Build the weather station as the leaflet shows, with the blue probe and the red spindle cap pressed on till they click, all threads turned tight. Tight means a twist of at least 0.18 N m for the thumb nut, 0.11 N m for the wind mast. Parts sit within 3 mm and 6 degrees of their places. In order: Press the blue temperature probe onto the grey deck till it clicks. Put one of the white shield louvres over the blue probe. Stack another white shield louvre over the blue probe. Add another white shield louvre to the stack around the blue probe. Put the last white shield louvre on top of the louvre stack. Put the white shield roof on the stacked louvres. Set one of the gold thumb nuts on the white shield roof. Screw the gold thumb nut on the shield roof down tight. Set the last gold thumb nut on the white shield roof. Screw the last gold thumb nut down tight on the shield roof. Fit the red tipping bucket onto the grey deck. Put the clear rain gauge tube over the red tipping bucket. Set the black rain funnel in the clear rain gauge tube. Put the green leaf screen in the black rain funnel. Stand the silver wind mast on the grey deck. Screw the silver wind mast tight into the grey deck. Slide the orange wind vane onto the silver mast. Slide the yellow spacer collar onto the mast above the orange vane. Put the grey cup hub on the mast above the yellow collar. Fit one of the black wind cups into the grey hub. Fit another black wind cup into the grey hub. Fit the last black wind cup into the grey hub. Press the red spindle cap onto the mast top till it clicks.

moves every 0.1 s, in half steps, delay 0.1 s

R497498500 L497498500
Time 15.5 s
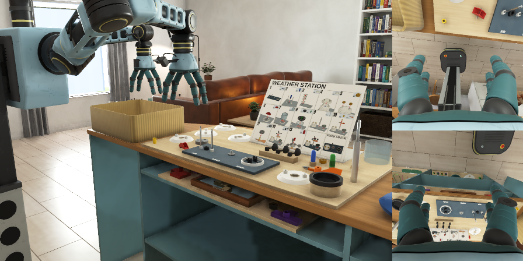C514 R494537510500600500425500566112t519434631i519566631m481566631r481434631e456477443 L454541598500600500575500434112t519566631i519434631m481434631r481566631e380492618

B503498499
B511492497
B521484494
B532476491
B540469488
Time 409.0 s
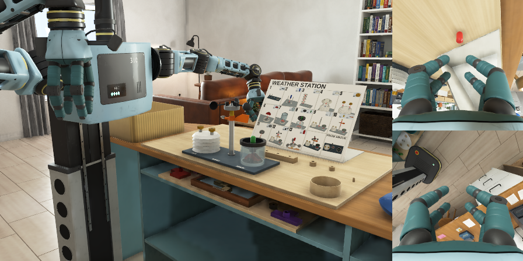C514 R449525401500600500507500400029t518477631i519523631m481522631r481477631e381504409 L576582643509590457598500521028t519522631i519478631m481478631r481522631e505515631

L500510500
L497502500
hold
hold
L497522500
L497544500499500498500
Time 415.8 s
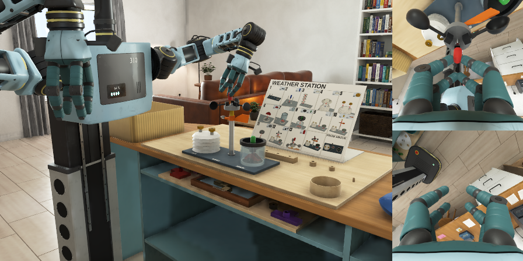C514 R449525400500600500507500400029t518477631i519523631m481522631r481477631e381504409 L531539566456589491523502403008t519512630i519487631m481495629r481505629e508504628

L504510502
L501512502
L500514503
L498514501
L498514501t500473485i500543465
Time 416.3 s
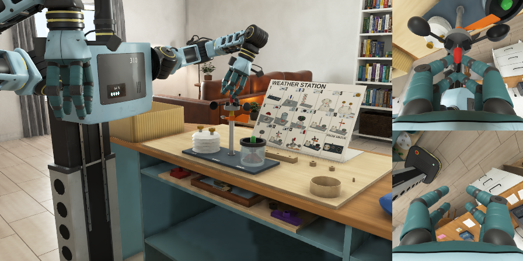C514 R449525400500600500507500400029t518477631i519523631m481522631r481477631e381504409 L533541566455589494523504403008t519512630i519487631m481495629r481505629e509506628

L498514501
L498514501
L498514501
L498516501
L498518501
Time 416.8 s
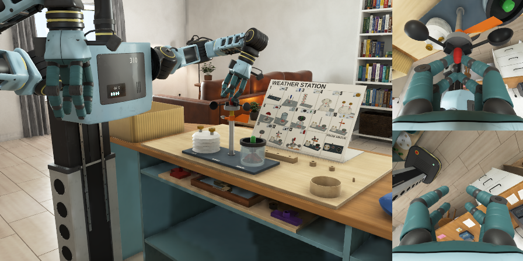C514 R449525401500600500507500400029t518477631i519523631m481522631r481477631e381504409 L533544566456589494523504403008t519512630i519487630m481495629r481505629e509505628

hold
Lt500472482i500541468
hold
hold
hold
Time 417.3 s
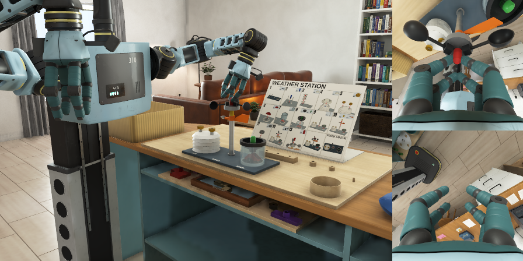C514 R448525400500600500507500400029t518477631i519523631m481522631r481477631e381504409 L533545566456590494523505403008t518511629i519487630m481495629r481505629e509505628

L500506503
L500498503
L500494503
L498490501
L498490501
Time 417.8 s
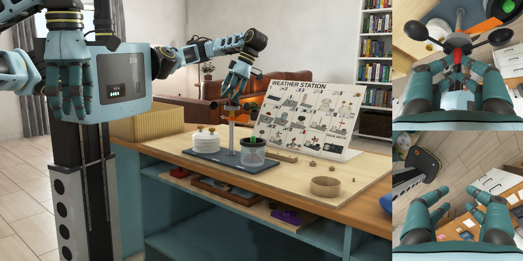C514 R449525400500600500507500400029t518477631i519523631m481522631r481477631e381504409 L533544566456590494523505403008t518511629i519487630m481495629r481505629e509505628

hold
hold
hold
L496498501
hold
hold
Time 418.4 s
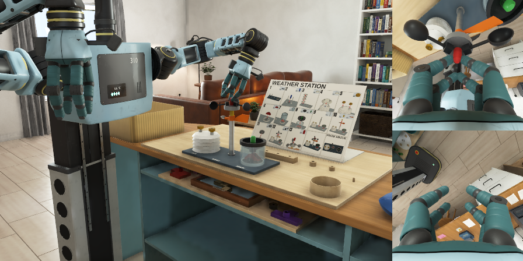C514 R449525401500600500507500400029t518477631i519523631m481522631r481477631e381504409 L533544566455589494523505403008t519511629i519487630m481495629r481505629e509505628

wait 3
Lm500536468r500464468
Lm500535468r500465468
Lt500472483
Lt500485493i500524488m500519487r500481487
L498494501500500500500t500500499i500501500m500496500r500504500
L500492500t500502500i500498500m500494500r500506500
Lt500503500i500496500m500492501r500508501
Lt500508500i500492499m500485501r500515501
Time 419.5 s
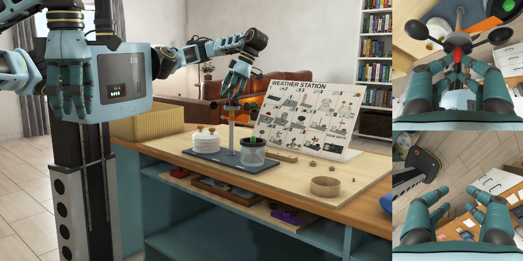C514 R449525401500600500507500400029t518477631i519523631m481522631r481477631e381504409 L533544566455589494523505403014t519514630i519484631m481491629r481509629e509505628

L498498501t500510501i500491500r500514502
Lt500505501i500496500m500490501r500510501
hold
hold
hold
L498498501m500500501r500499500
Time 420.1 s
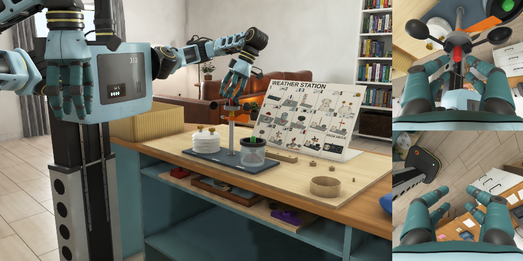C514 R449525401500600500507500400029t518477631i519523631m481522631r481477631e381504409 L533543566455589494523505403028t519522631i519478631m481477631r481523631e509505628

Lr500499500
Lm500501500
hold
L498486501
L497464502m500501500
L497446502
L497440502e510502493
L498438501e507482493
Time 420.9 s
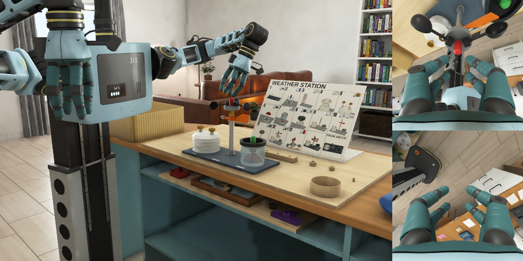C514 R449525401500600500507500400029t518477631i519523631m481522631r481477631e381504409 L533538566455589494523504403028t519522631i519478631m481478631r481523631e510506627

L498440501e503460490
L498438501e497450492
L498424501e491428487
L497408500e482406481
L496410498e478402479
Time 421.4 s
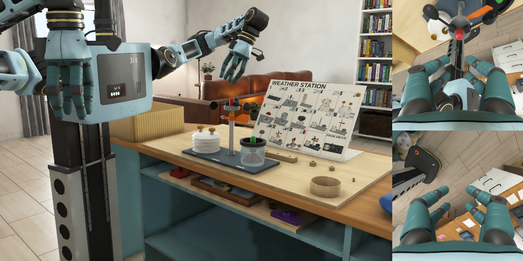C514 R449525401500600500507500400029t518477631i519523631m481522631r481477631e381504409 L533525566455589494523505403028t519522631i519478631m481478631r481523631e510499626

L496424498e478416479
L496452498e484446484
Le491472491
L498490501
hold
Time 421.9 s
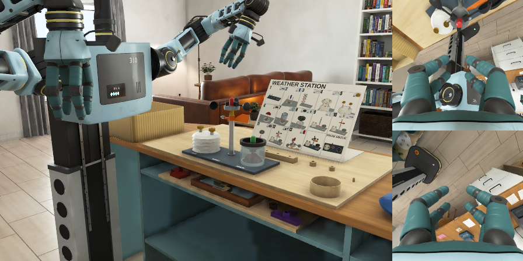C514 R449525400500600500507500400029t518477631i519523631m481522631r481477631e381504409 L533513566455589494523505403028t519522631i519478631m481478631r481523631e506485623

hold
hold
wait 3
L498502504
hold
hold
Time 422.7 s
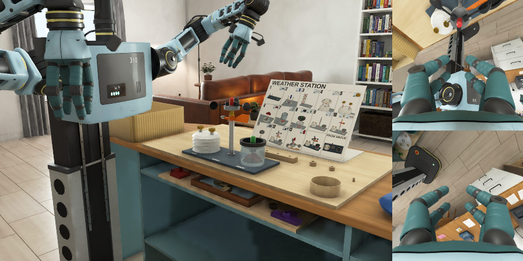C514 R449525400500600500507500400029t518477631i519523631m481522631r481477631e381504409 L533513566455589494523505403028t519522631i519478631m481478631r481523631e506484623

hold
hold
hold
hold
hold
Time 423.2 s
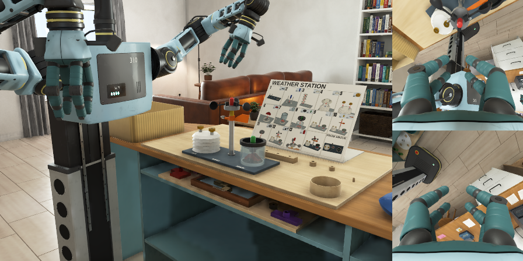C514 R449525400500600500507500400029t518477631i519523631m481522631r481477631e381504409 L533513566455589494523505403028t519522631i519478631m481478631r481523631e506485623

hold
hold
hold
hold
hold
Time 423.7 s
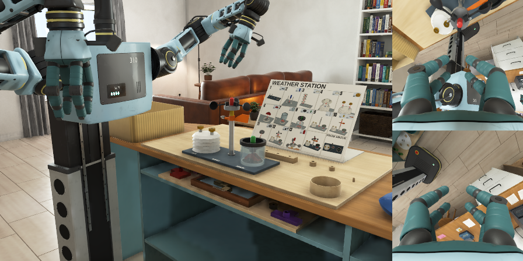C514 R449525400500600500507500400029t518477631i519523631m481522631r481477631e381504409 L533513566455589494523505403028t519522631i519478631m481478631r481523631e506485623

done
